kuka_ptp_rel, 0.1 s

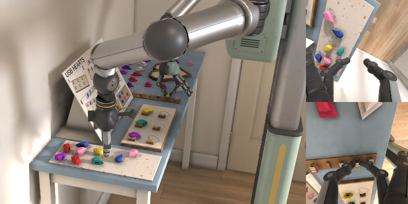R joints 76 62 -116 114 -53 -13 -43, 361 -282 833, -6 14 -99, -100 0 6, 7, tips 0 -12 144, 23 97 134, 0 12 146, -23 97 134. L joints 94 65 -119 110 -62 -6 65, 446 361 918, 2 -5 -100, -39 92 -5, 33, tips 0 26 145, 23 -102 129, 0 -25 146, -23 -103 129. Torso joints 837. Base. Camera 77 1500 1669, 17 -88 -44, -97 -22 5

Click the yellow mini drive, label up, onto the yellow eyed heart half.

R: PTP_REL {A1 1.16, A2 -0.04, A3 0.58, A4 1.14, A5 -1.53, A6 0.40, A7 1.47}
R: GRIP(0.0)
R: SET_index({index_x 0.0, index_y -1.5, index_z 1.3})
R: SET_ring({ring_x 0.0, ring_y -2.0, ring_z 1.7})
L: PTP_REL {A1 0.11, A2 0.03, A3 0.04, A4 0.06, A5 -0.13, A6 0.06, A7 0.05}
L: GRIP(32.3)
SET_torso({t1 -0.9})
